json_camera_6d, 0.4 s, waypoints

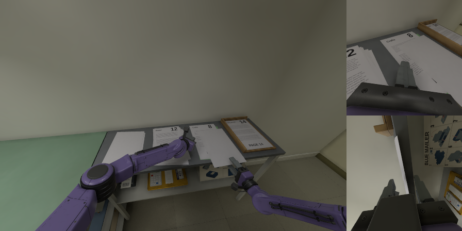R 346 282 689, -23 -47 85, 3 87 49, 50. L 130 158 761, 53 -4 85, 80 36 -48, 0. Base. Camera 1509, 0 -81 -59
{"right": {"position": [0.346, 0.282, 0.689], "rotation": [0.972, -0.142, 0.189, 0.033, 0.873, 0.487], "gripper": 0.050}, "left": {"position": [0.130, 0.158, 0.761], "rotation": [0.284, -0.931, -0.228, 0.798, 0.362, -0.483], "gripper": 0.000}, "base": [0.000, 0.000, 0.000]}

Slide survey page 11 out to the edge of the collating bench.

{"right": {"position": [0.347, 0.282, 0.689], "rotation": [0.972, -0.141, 0.190, 0.031, 0.872, 0.489], "gripper": 0.000}, "left": {"position": [0.130, 0.158, 0.760], "rotation": [0.285, -0.931, -0.228, 0.797, 0.362, -0.484], "gripper": 0.000}, "base": [0.000, 0.000, 0.000]}
